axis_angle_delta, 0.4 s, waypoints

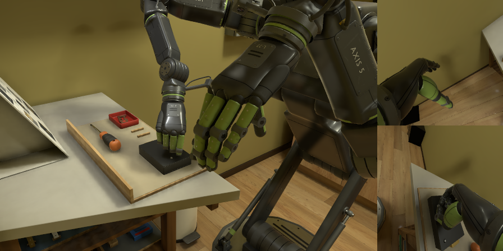R 420 -97 34, 0 1 -100, 60 80 1, 0, tips 18 36 105, 19 55 108, 7 44 72, -9 40 64, -22 40 58. L 558 226 264, 0 0 -100, -100 0 0, 96, tips 15 12 123, 21 -106 124, 4 -106 125, -13 -107 122, -28 -104 102. Base. Camera 833 482 470, -55 -71 -44, -80 60 2

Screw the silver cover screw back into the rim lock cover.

right position: -0.2 -0.2 -0.1; rotation: 0.00 0.01 -1.00 13.2; thumb: 0.1 0.5 -0.2; index: 0.1 -0.6 -0.3; middle: 0.0 0.0 -0.5; ring: -0.1 0.1 -0.3; little: 0.1 0.1 -0.3
left position: 0.0 0.0 0.0; rotation: 0.94 -0.32 -0.05 0.1
base: 0.0 0.0 0.0
